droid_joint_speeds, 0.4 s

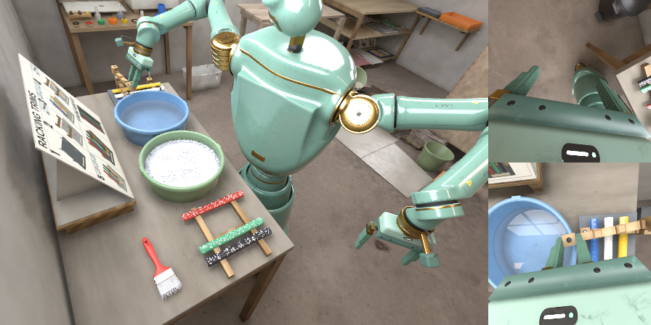R joints 86 136 -90 127 -103 57 -14, 254 -571 926, 43 -8 -90, -18 -98 0, 23. L joints 41 120 -47 130 124 -76 59, 300 470 936, 1 0 -100, 34 -94 0, 110. Torso joints 256. Base. Camera 817 303 1520, -62 -34 -70, -59 79 15

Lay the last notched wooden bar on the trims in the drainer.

[0.00, 0.00, 0.00, 0.01, 0.00, 0.00, 0.00, 1.00, 0.00, 0.00, -0.01, 0.00, 0.00, 0.00, -0.01, 0.00, 0.000, -0.046, 0.051, -0.157]
